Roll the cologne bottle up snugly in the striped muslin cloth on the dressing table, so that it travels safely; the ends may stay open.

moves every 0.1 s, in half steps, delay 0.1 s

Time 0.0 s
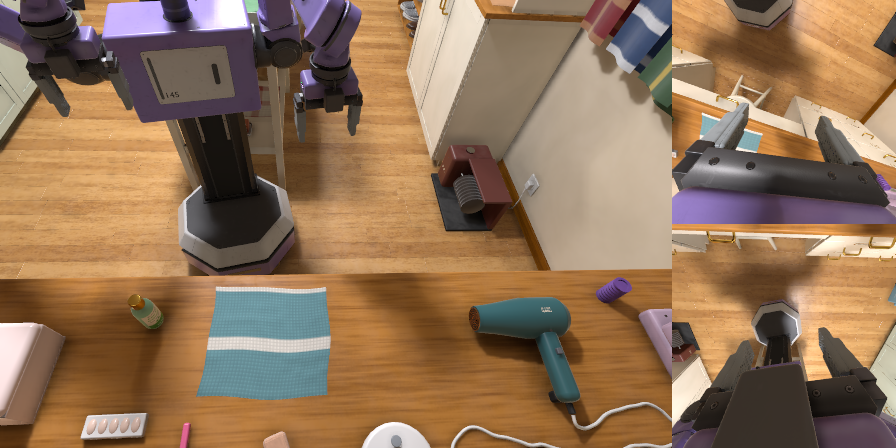C555 R403614386500600500403500476094e330582420 L506629391500600500597500525094e472568468

hold
B500500505
B500500516
B500500532
R504500501 L504500501 B500500548
L505500503 B500500560
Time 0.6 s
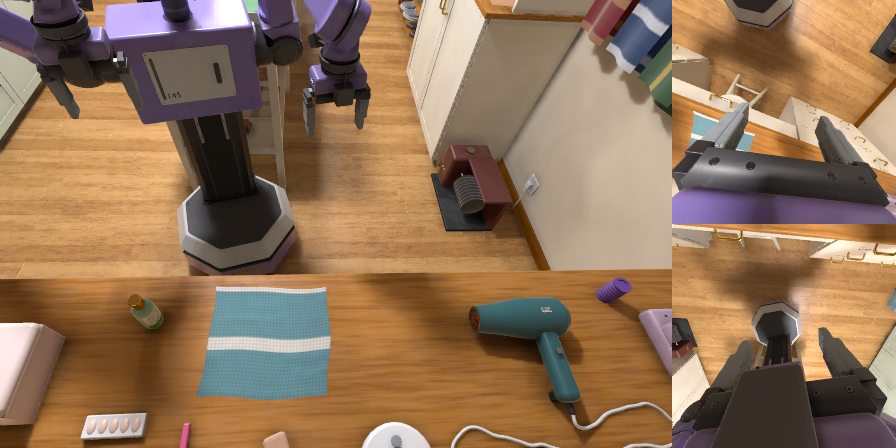C555 R412614386500600500405500467094e336582414 L514629400500600500594500533094e474568473

B500500567
L501500504 B500500570
L500500502 B500500569
B500500565
B500500557
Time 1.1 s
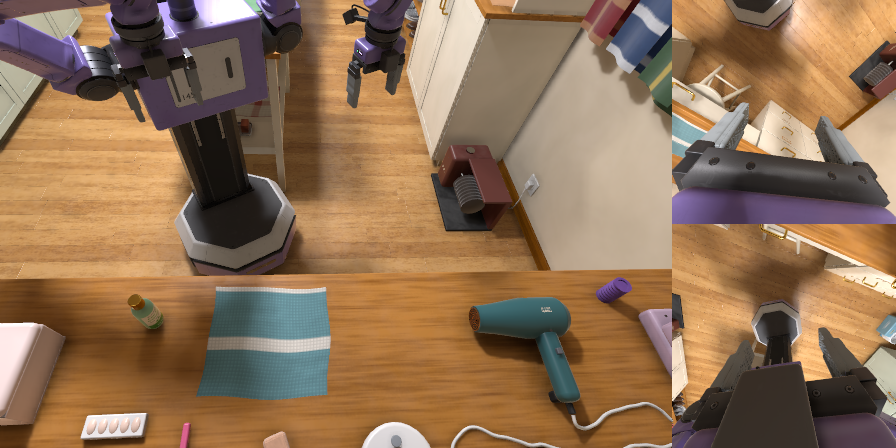C555 R439614389500600500417500445094e359582397 L535629429500600500583500556094e477568490

B500500546
L498500498 B500500531
B500500515
R495500497 L495498495 B504500503
B513500499
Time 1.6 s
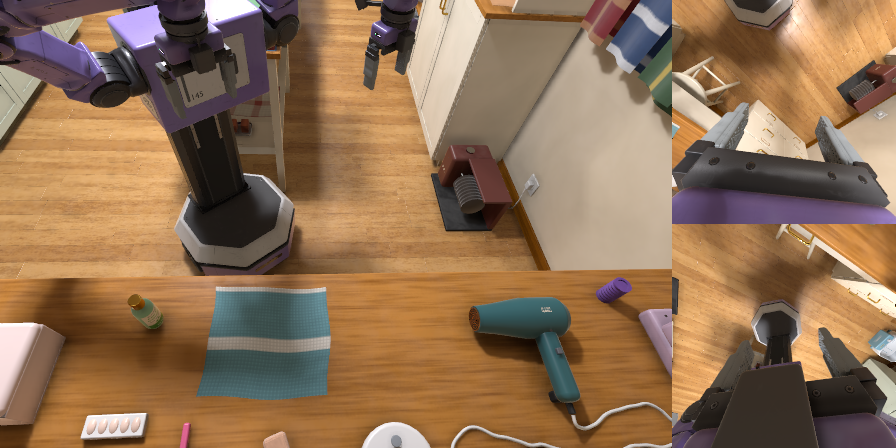C555 R450614392500600500423500436094e369582391 L541629442500600500577500564094e477568496

L501500496 B524500499
B536500500
B546500500
R505502497 B554500500
B559500500
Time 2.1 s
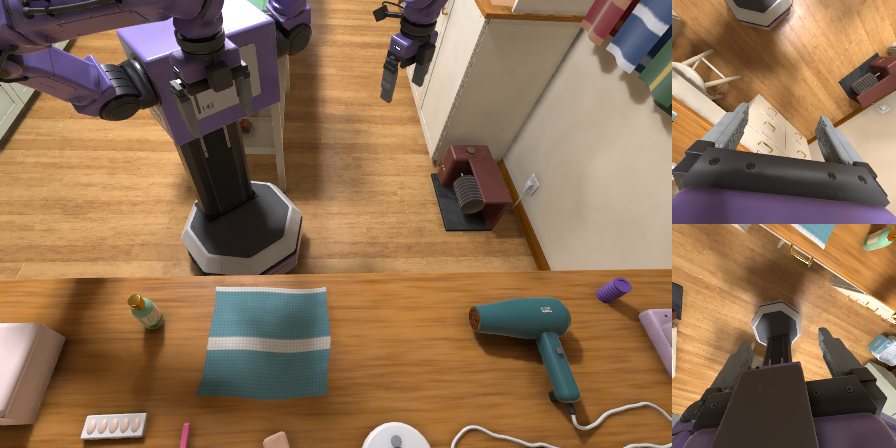C555 R462614376500600500423500436094e382582376 L554629425500600500577500564094e490568480

B563500500
B565500500
B565500501
B563500501
B558500500
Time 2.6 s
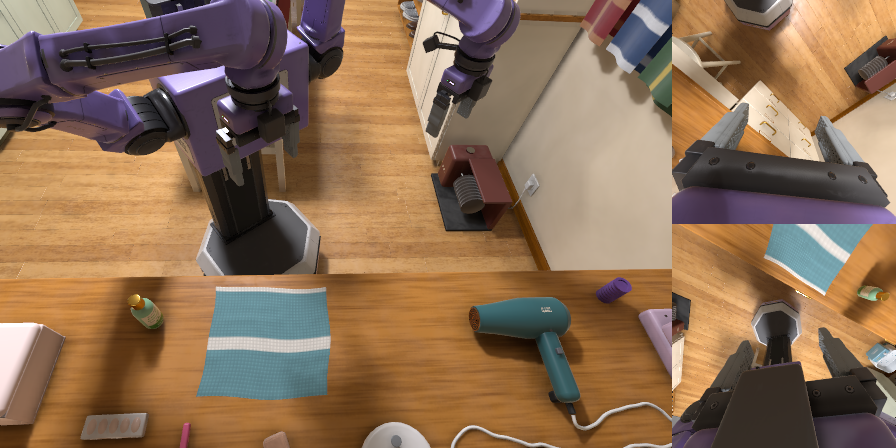C555 R485614349500600500423500436094e404582349 L576629398500600500577500564094e512568453

B551500500
L497498503 B543500500
B533500500
B521500500
B509500500
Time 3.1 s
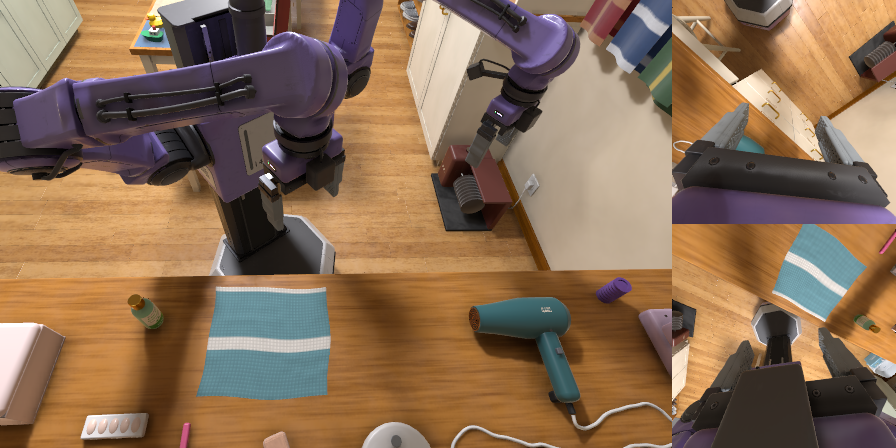C555 R499615333500600500423500436094e417582333 L590629382500600500577500564094e526568437

B502500495
B500500485
B500500471
R499502494 B500500459
L499500494 B500500448
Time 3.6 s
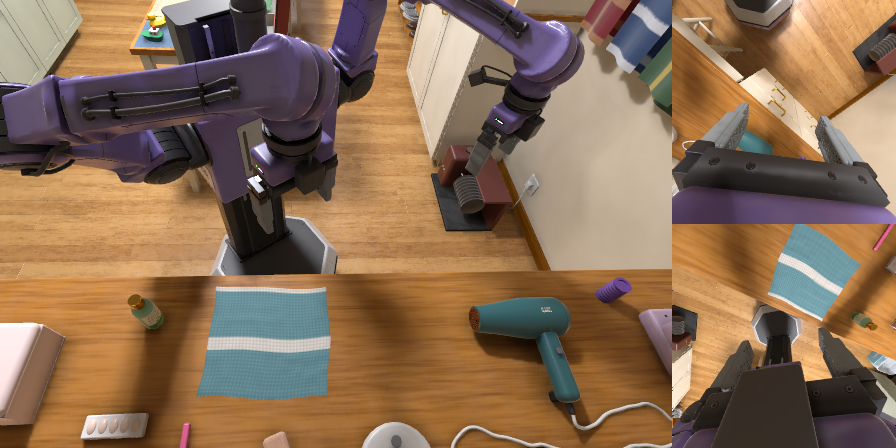C555 R491614330500600500418500442094e410582336 L586629372500600500582500558094e526568432

B500500439
R497498503 L496498499 B500500432
B500500427
R498500500 B500500424
B500500423
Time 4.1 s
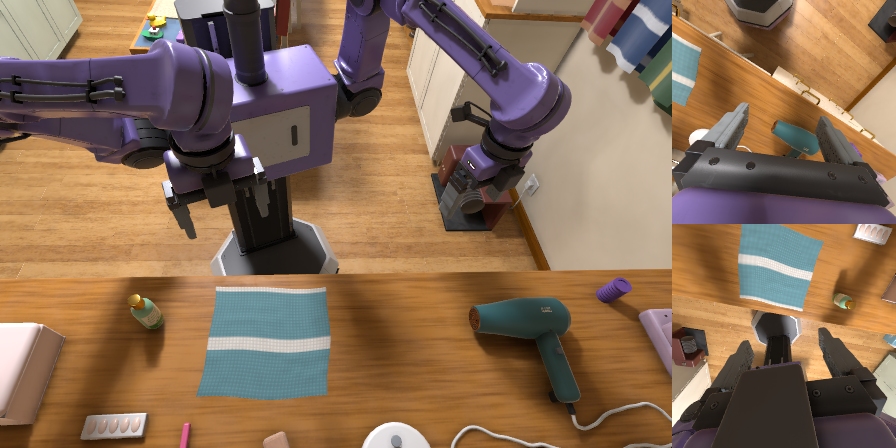C555 R464614326500600500406500465094e387582352 L566629342500600500594500535094e524568415

B500500425
B500500429
B500500435
B500500443
B500500453
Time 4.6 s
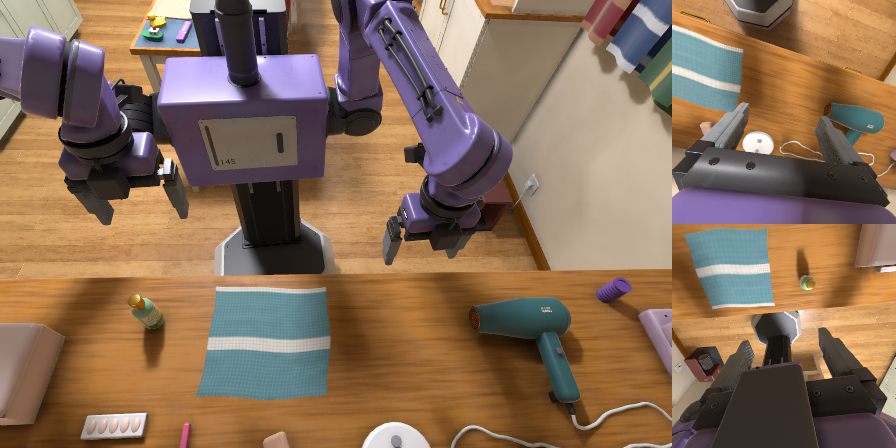C555 R436614329500600500400500490094e369582374 L539629319500600500600500510094e517568400

R502500500 L502500502 B500500464
B500500476
R504500499 L504500501 B500500489
L504500501
hold
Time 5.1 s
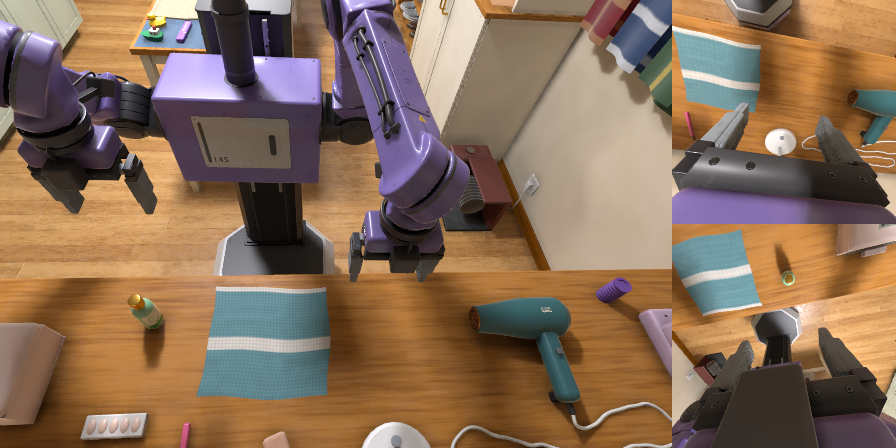C555 R428614331500600500400500498094e365582381 L530629313500600500600500502094e514568395

hold
hold
hold
R505526497491512504500 L492512508503486505494
R510550492480522511497 L485526516508472510488
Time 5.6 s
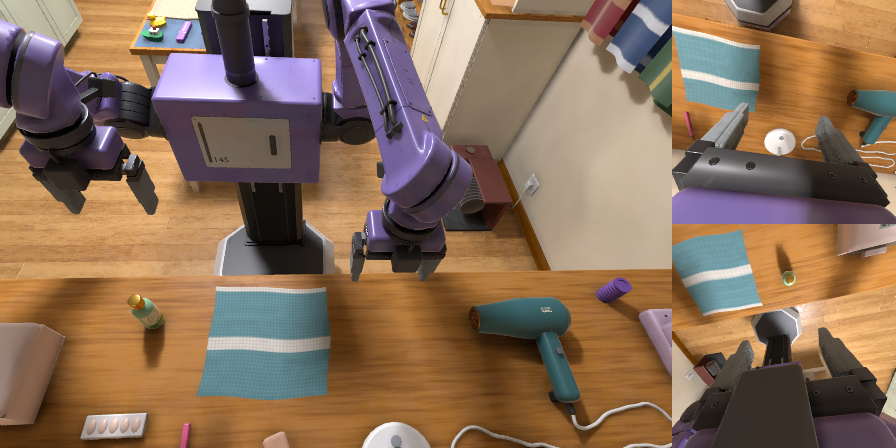C555 R429615331500600499400500499094e365582381 L530629314499600500600501504089e515568396

R514570489472530514500 L480536521511462514500
R513576487469534515497 L478540523512458516494
R514578489466534514500 L477542524512456516500
R514580489466536514500 L475540524512456516494
R512578489467536516500 L475540524512456516500
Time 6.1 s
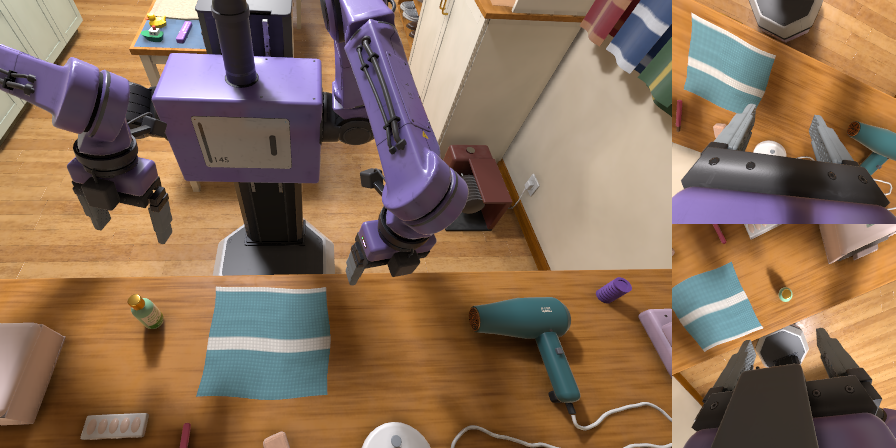C555 R432630329487597480403491523088e365583379 L526637318488599506594509532070e514568395

R512578489469536515497 L475540524514456515494
R512578489467534516500 L476540522512456516500
R512578491467534516500 L476540522512456516494
R512578491467534516500 L476540522512456516500
R512576491469536515497 L474540522512456518493e496500499
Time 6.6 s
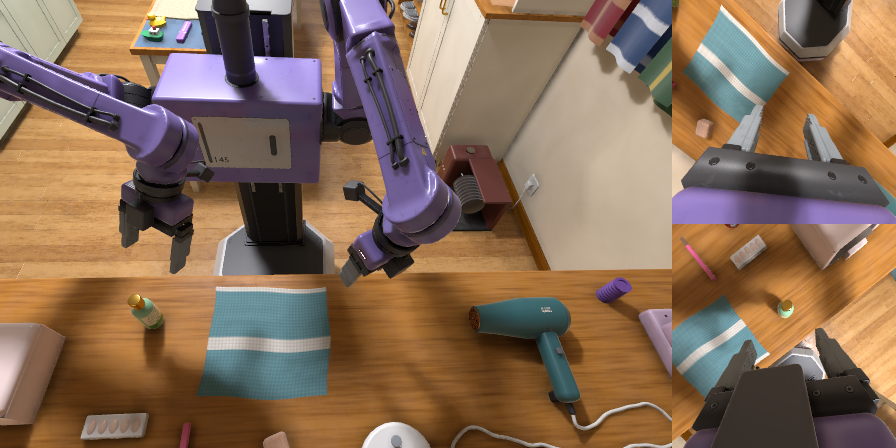C555 R434646326469588465413489548085e374581374 L521645322475596509579515560058e514568395

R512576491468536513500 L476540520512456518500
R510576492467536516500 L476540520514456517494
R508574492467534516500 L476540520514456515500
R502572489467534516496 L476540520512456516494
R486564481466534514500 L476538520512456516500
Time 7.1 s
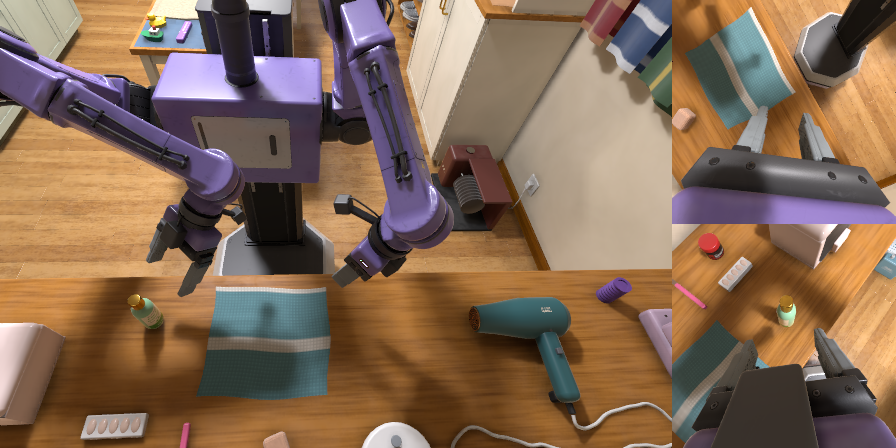C555 R436660325451576457428492569078e388581368 L517652326463592508557516580039e514568395

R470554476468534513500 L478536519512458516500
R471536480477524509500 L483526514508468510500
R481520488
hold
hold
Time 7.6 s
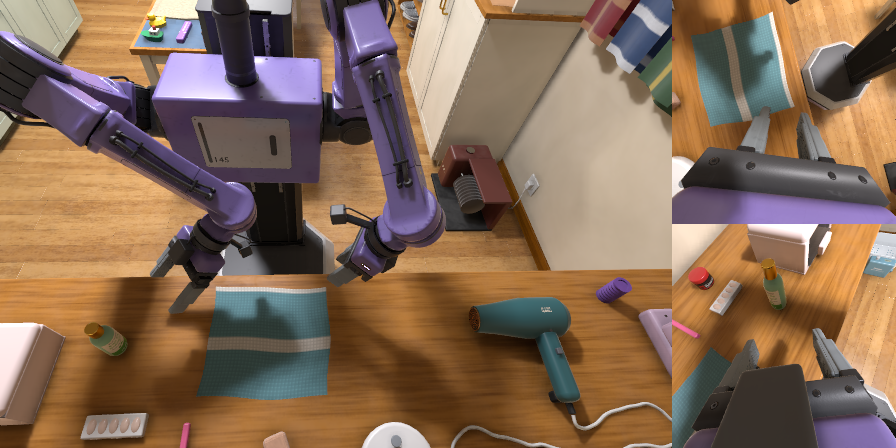C555 R432669321438565455441500581078e400584363 L513658329454589504536515592039e514568396

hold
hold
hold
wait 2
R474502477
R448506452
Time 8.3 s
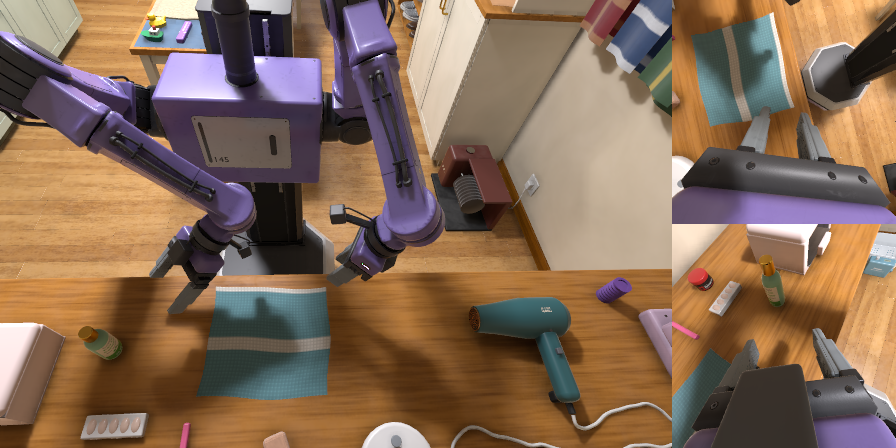C555 R431669321438565455441500581078e399584363 L513658329454589504536515592039e514567396

R426510432 L500500500
R418512426500502502497
R418518426
R423524431500500502495
R429536440
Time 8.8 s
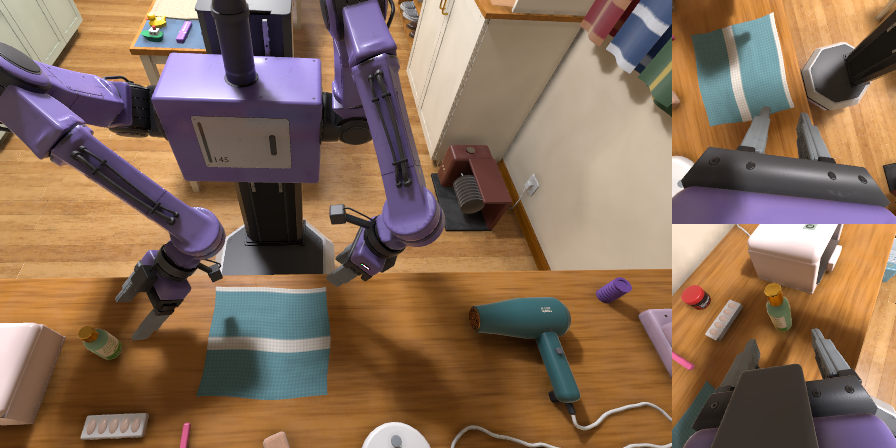C555 R416672307437564456442499581070e390587362 L513658329454589504536515592039e514567396

R436544451500500500497
R449544462
R461536472
R478524484
hold
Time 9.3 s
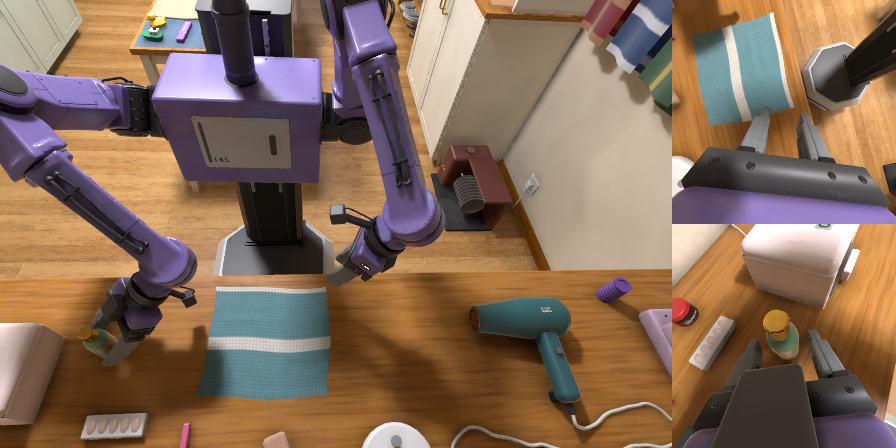C555 R405679299437564456442499582067e385591359 L513658329454589504536515592039e514567396

R496504499
R498500498498498500460
R500500500500498500460
R500500500500500500460
R500500500500500500463
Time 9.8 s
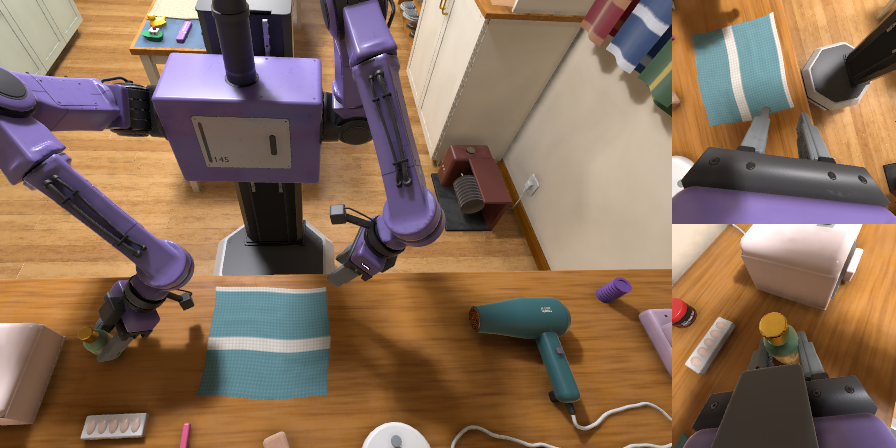C555 R405680299438564455442500581037e385592358 L513658329454589504536515592039e514567396

R500496500500500498500
R504474501502502491500
R513450501505506485500
R534442505509510474500
R550450505511512467500
R546468504510508471500
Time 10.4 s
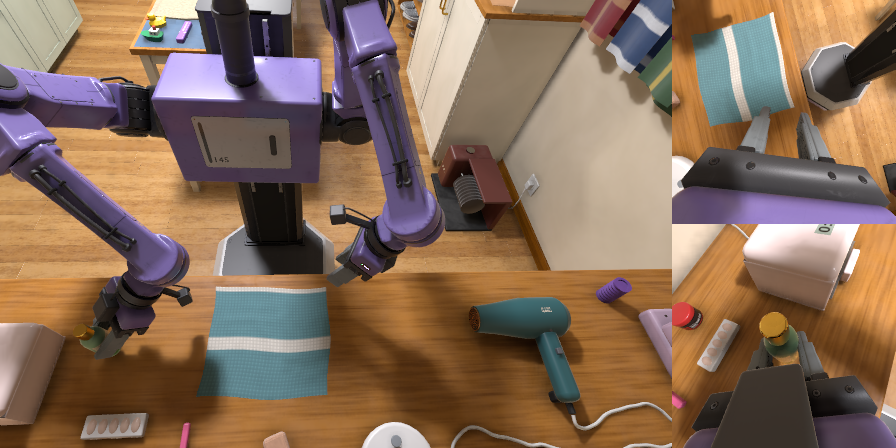C555 R407674299441569458444502583037e381590361 L513658329454589504536515592039e514568396

hold
hold
hold
hold
R529492502505506485500 L493514506503486505494
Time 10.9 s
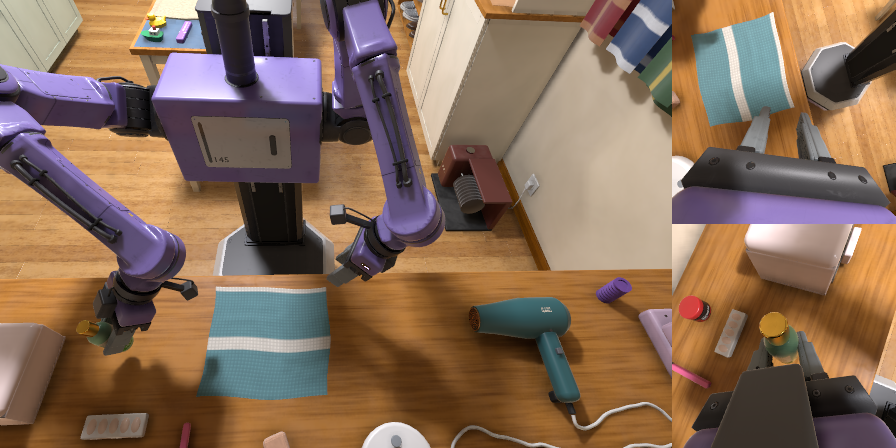C555 R412670299449578463447505585037e379590362 L513658329454589504536515592039e514567396

R558488502510510471500 L486526511508474510488e500502498
R580484503514514460500 L479536517512462516500e500502498
R589484505515514456500 L480540519512458516494
R591490505516514453500 L478542519512456516500
R593496506516514451500 L479540517512458516500
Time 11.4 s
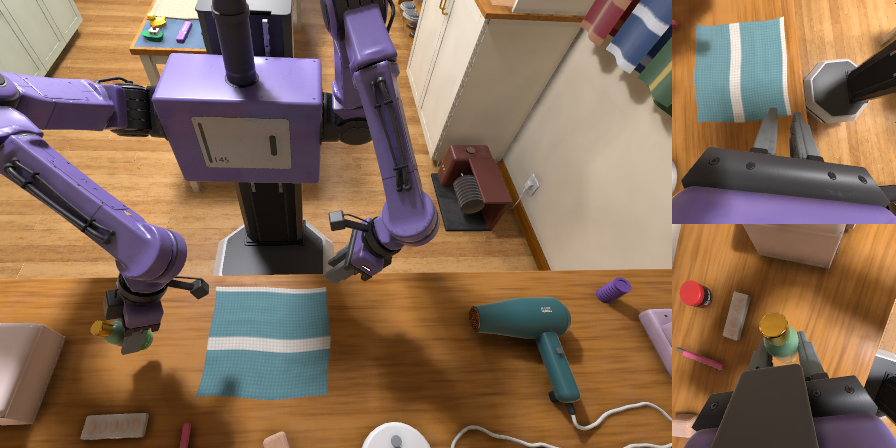C555 R425668300465590473455510589037e378594359 L510664332447585499516511598021e514568395

R593506506516514451500 L485528514508470510500
R595514504516516451500
R595520504516516451500
R595522504516516451500 L498502502500498502500
R595524504516514451500 L500500500
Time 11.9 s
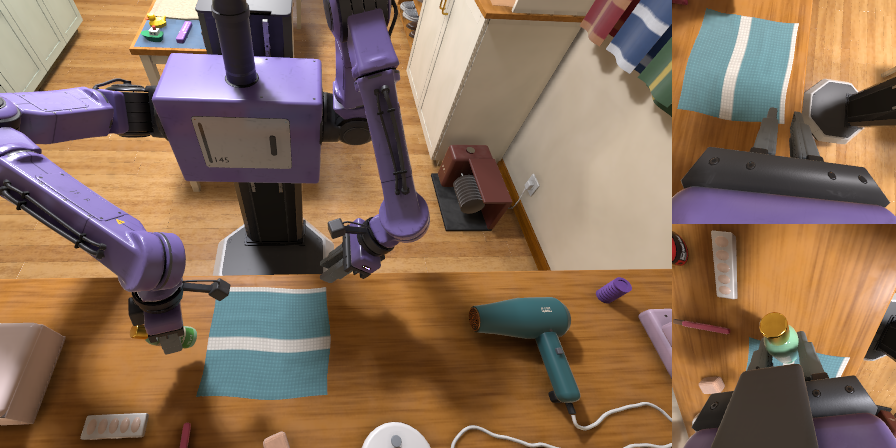C555 R444670300494599485468512594037e378603353 L508668334443582494499507600021e515568395

R595522504516514451500
R595522504516514451500
R595522504514516452500
R595522504514516454500
R595522504516516451500
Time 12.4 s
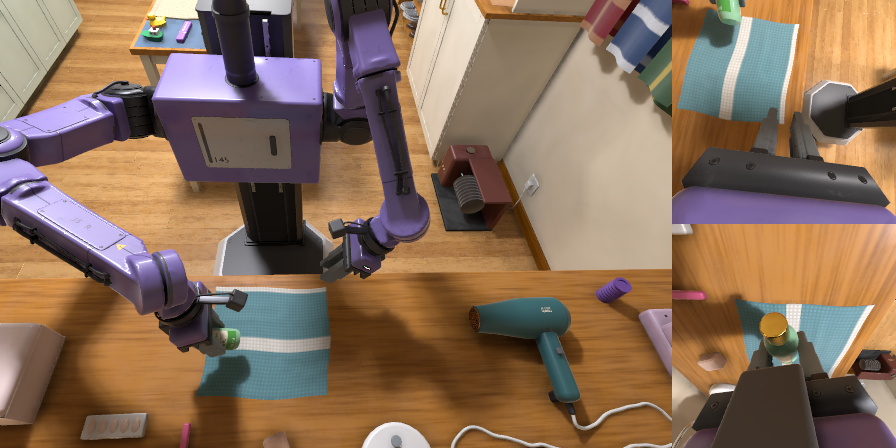C555 R463675301525597495482510598037e378614348 L508668334442582494499507600021e516568395

R593522504516514451500
R591526503516514451500
R586532501516516451500
R578538501514516454500
R556536502511512467500
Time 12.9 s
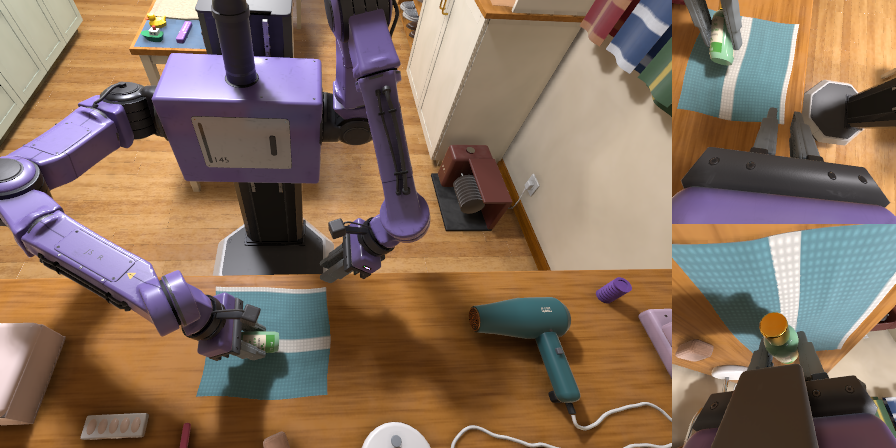C555 R481680301555584501494503600037e379629344 L508668334442582494499507600021e516568395

R531530501506506480500
R515520501
R504510501
hold
hold
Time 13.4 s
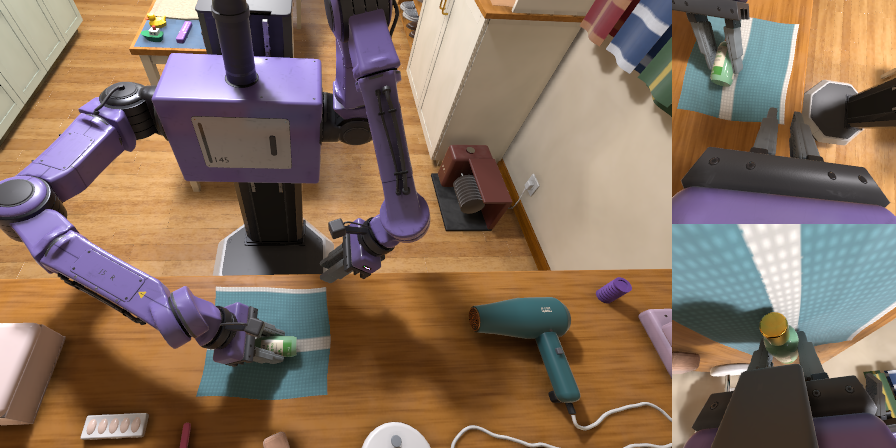C555 R486685301564577501499500600037e379635343 L508668334442582494499507600021e516568395

R500502502
R500502502500500500517
hold
R500502500
hold
R496498499
R480478500498500500500
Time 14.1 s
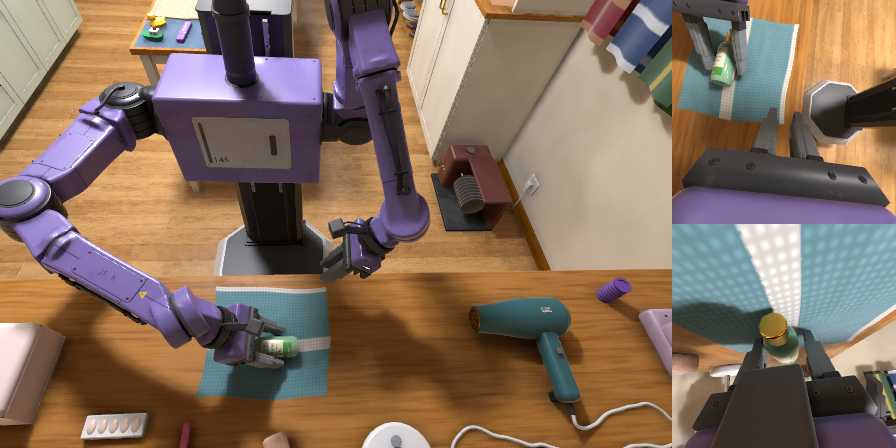C555 R486685301564577501499500600054e379635344 L508668334442582494499507600021e516568395

R460454503497500503500
R444438504
R435436512497500505490
R431456538497500505500
R427482569495500507491
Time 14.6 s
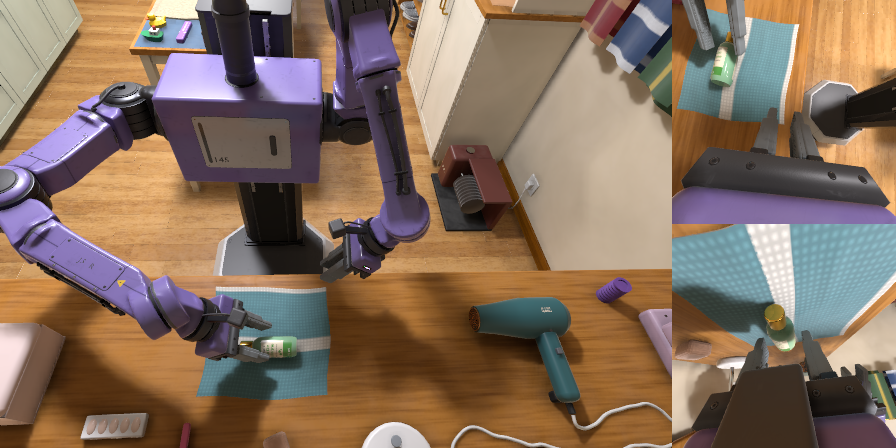C555 R477676302563578499499502600044e370629347 L508668334442581494499507600021e516568395

R427506596495500507500
R428520610495500507490 L496506501
R429528616495500507500 L484538501
R433532613497500507496 L471574500e495518450
R444542598497498505500 L469594499
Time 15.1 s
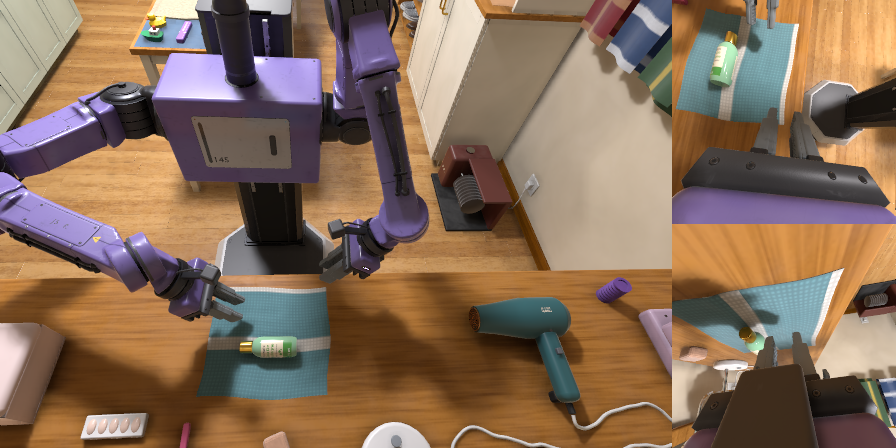C555 R463678321559580496499506600021e353627359 L506671334442581494499507600021e516569392

R457548575499498504500 L477592499
R473546547 L488568501
R487534525 L494544501
R496520511 L498524502
hold
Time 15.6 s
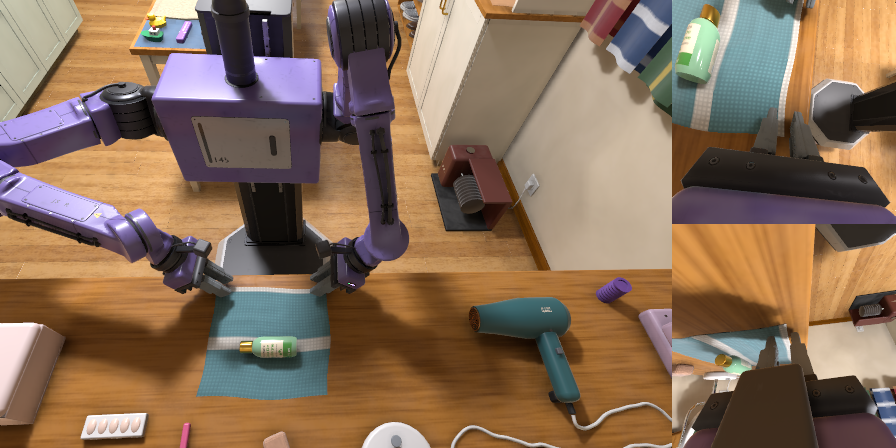C555 R456686333557582495498507600021e347629365 L503686334442581494499507600021e517573382

hold
hold
hold
R499504496500500502493 L501504496500500498493
R500502490500500502488 L500504490500500498487
R500502484 L500504484
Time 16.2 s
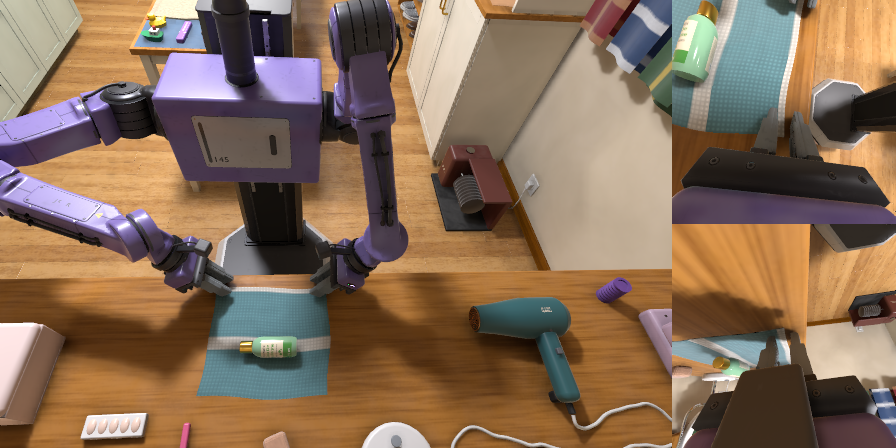C555 R456686333557582495498507600008e347629365 L503686334442582494499507600006e517573382

R500504484500500500497 L500504484
R501502487 L501504487
R501502494500500500506
hold
R502502498502500500495 L499504496500500500495
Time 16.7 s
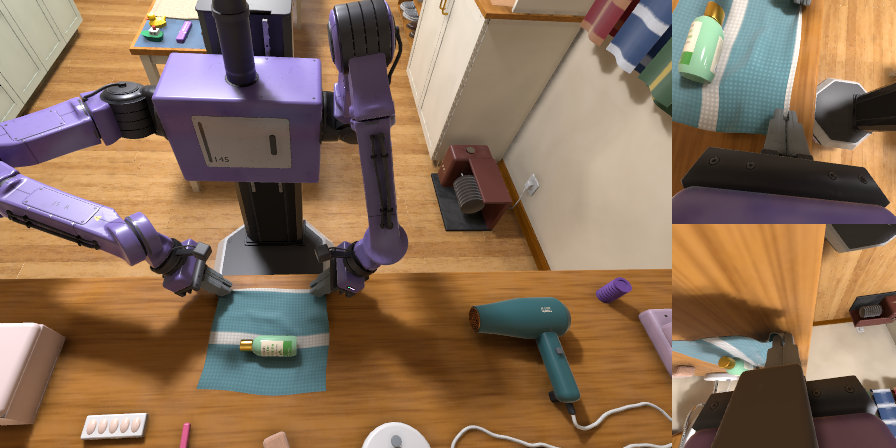C555 R456686331557582495498507600007e347630364 L503686332443582494499507600006e517573381

hold
hold
hold
hold
hold
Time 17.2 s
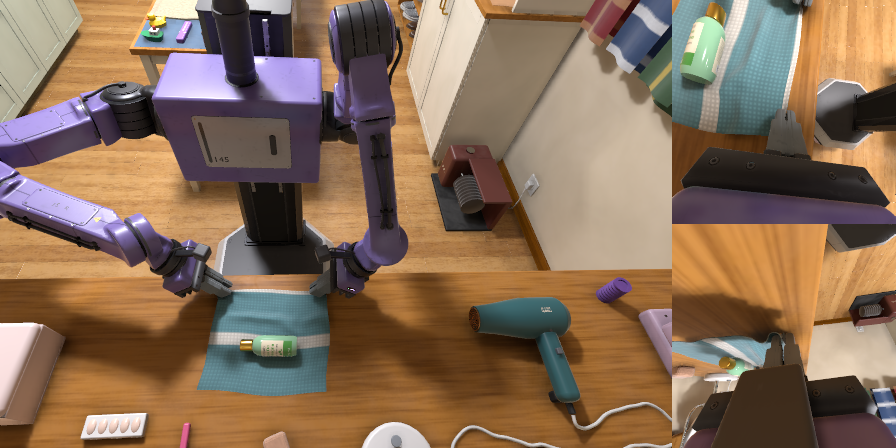C555 R456686331558582495498507600002e347630364 L503686331443582493499508600002e517573381

L500502498
R499498496 L501498496
R501490494 L501492494
R500484492 L500486492e491496506
R501482494 L501482494e490496508
R501486496 L501484496
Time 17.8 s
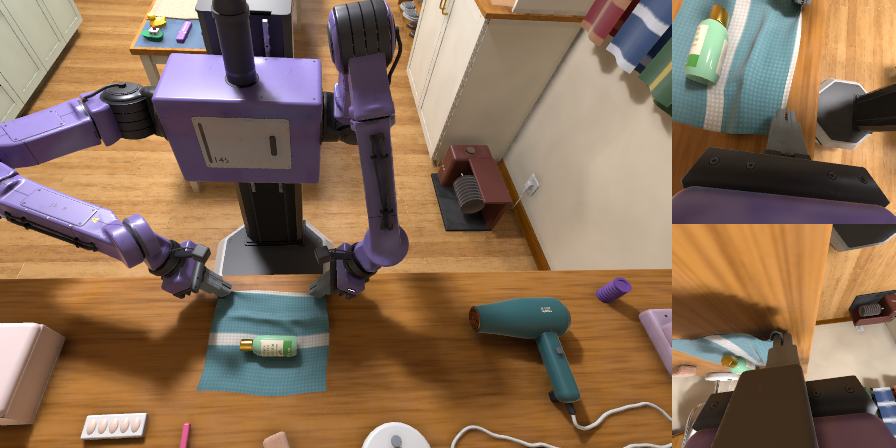C555 R456684330558582496498506600002e347629364 L503685330443582494499507600002e516573382

hold
hold
hold
hold
hold
R500476490506500501500 L500476490508496500500
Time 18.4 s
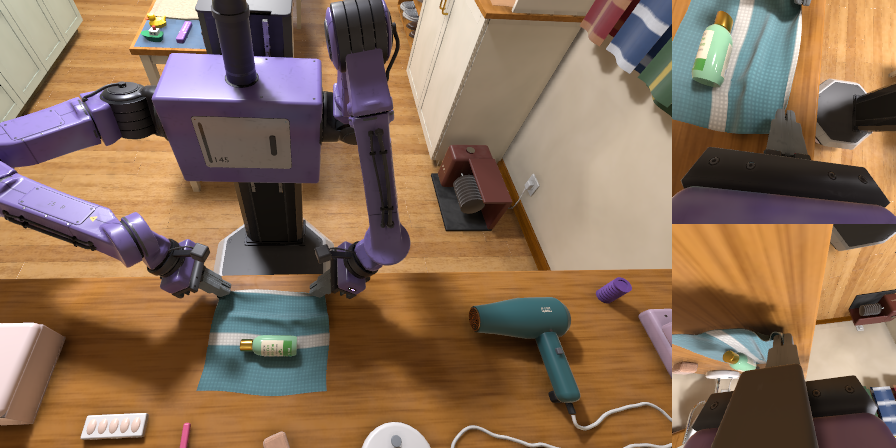C555 R456683330558582496498506600002e348629364 L503683330443582494499507600002e516573383

R499452478513500501500 L502452479515494501500
R499432466519500502500 L503434467521492502500
R500428461521500502500 L501430459521492502500
R501432451520500500500 L503434450521490502500e501504494
R502438442518500500500 L504442442516488500500e502508483
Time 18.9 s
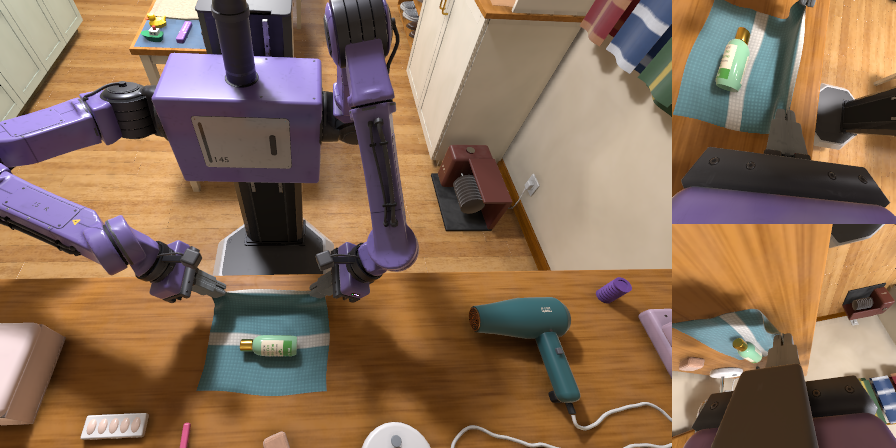C555 R456672323557582505498495600002e351625361 L503672324442582500494495600002e516572384

R502446434516500500500 L504448434516488500500e507512474
R501454430515500501500 L503454430515488501500e513516466
R502464426514500499500 L504464423515486503500e519524457
R501476422516500499500 L503476421515486503500e521530448
R501490420516500500500 L502490418515484503500e524540440
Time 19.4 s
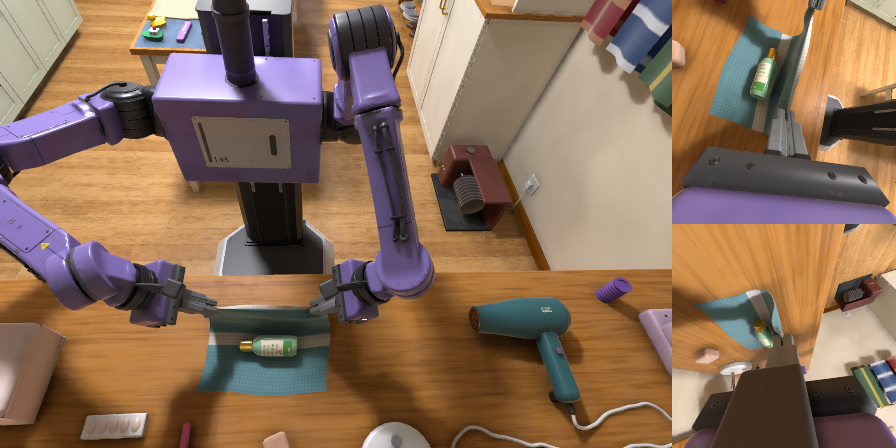C555 R456663309557581514498484599002e360622355 L503663309441581504486484598002e518576377

R500504418516500500500 L502504418515486503500e525546435
R501518420516502500500 L505520419517486504500e523556429
R502530424516502500500 L504532423517488504500
R501544432516502500500 L503544432517492504500
R499556441516500500500 L504556442515496503500
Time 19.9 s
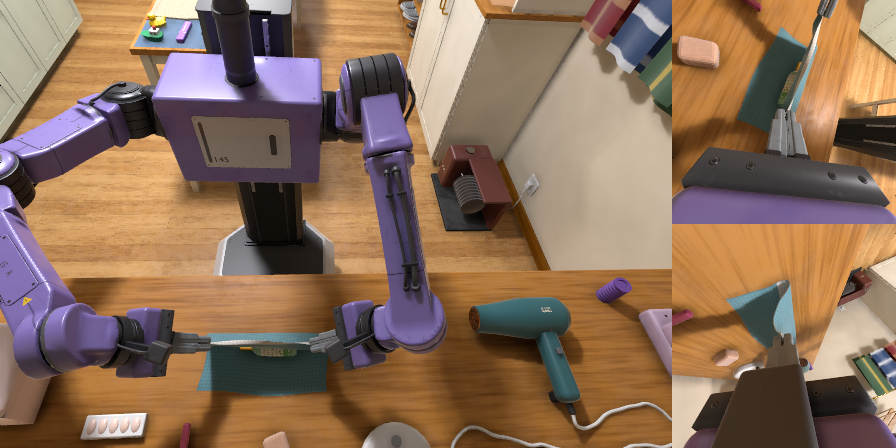C555 R456666294557579524498472596002e373624347 L504667294439579509478472593002e523587363

R500564455515500501500 L503562456513498503500
R499566469511500502500 L503566469511498502500
R499564486508500500500 L503564485507500503500
R498560498506500501500 L502560498507500503500
R499550513508500500500 L499548515509500502500
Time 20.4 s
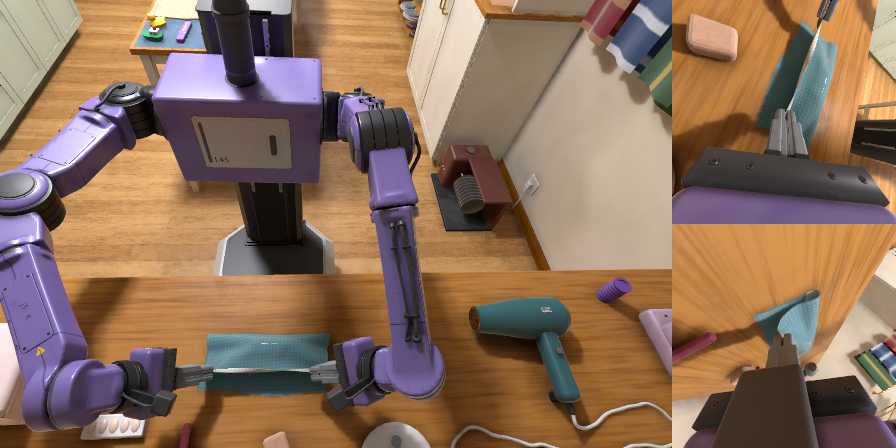C555 R456679288557576530498464593002e382631343 L504679287437576515478464591002e527600353

R499534525513500501500 L500534527513500503500
R499520533516500500500 L499520533515500503500
R498510537519500502500 L500510537517500504500
R498506535519500502500 L499504535517500504500
R497502533519500502500 L501502534517500504500
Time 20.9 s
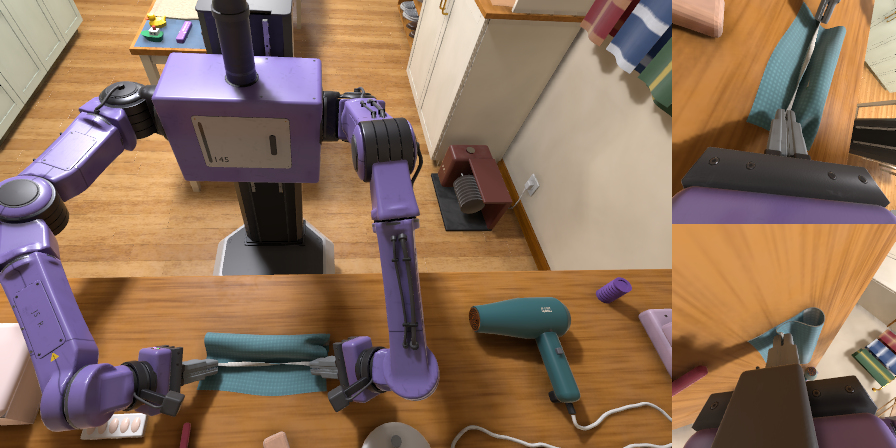C555 R456684293557573538499455589002e381634343 L504684293435573522479455587002e528601353

R497500533518500500500 L501500533517500504500e502502500
R499498533518500500500 L501500531517500504500
L501498522
R499498513
L501500506
